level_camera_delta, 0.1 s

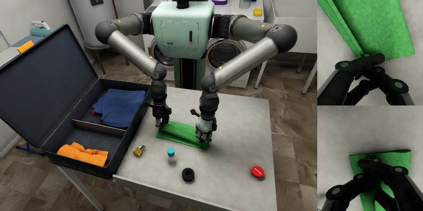R -68 798 662, -3 100 -7, 41 8 91, 0, tips 0 -1 143, 23 -9 140, 0 14 149, -23 -10 141. L 139 797 564, -3 100 -5, 83 5 56, 0, tips 0 -7 140, 23 12 140, 0 -18 151, -23 12 140. Base. Camera 853, -7 70 71, 99 10 0

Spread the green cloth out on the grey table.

R499501499496500502500t500521486i500500500m500476490r500498498 L501501500495499501500t500486489i500499500m500529488r500500500 B500500500
